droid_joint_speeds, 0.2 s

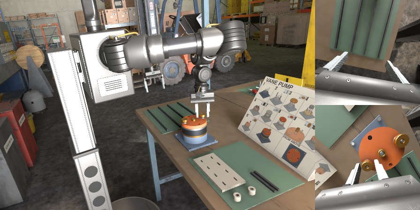R joints 95 32 -113 117 -69 -6 116, 446 -221 121, 0 0 -100, -84 54 0, 40. L joints 97 50 -113 122 -60 1 64, 428 264 148, -2 -25 -97, -100 9 0, 110. Torso joints 834. Base. Camera -148 -1005 575, 39 85 -37, 89 -45 -11

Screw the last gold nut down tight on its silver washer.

[0.03, -0.02, -0.04, -0.01, 0.04, 0.02, -2.08, 0.63, 0.00, 0.00, 0.00, 0.00, 0.00, 0.00, 0.00, 0.00, -0.001, 0.000, 0.000, 0.00]
